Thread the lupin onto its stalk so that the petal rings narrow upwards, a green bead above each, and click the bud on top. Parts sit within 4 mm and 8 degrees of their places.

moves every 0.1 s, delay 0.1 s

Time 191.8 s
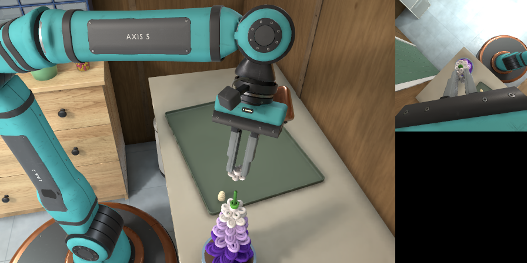C542 R517617351484591461408501538015

R496510487
R497511494
R498512498
R499514500
R499518500
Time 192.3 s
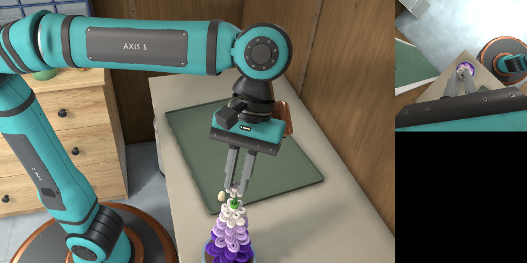C542 R516622347484591461408501538015

R499520500
R499517500
R499511500
R499505500500500499500
R499502500500500499510
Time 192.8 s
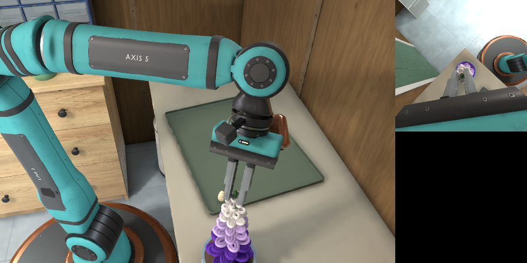C542 R516629347484591461408501538015

hold
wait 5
R498499501
hold
hold
R498499501
